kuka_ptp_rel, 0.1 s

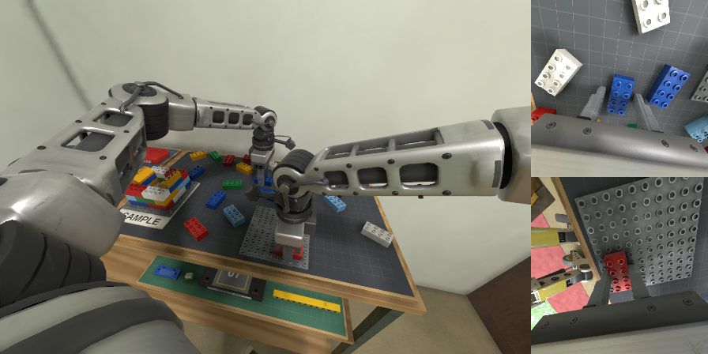R joints 110 -14 -113 87 -69 65 -17, 336 129 39, 3 -1 -100, 94 34 3, 30. L joints 102 45 -117 72 -76 75 -51, 532 330 33, 0 0 -100, -96 -28 0, 48. Torso joints 318. Base. Camera 112 47 407, 68 44 -59, 55 -84 0

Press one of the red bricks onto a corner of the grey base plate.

R: GRIP(20.5)
L: PTP_REL {A1 0.05, A2 0.02, A3 0.00, A4 0.04, A5 0.00, A6 0.03, A7 0.01}
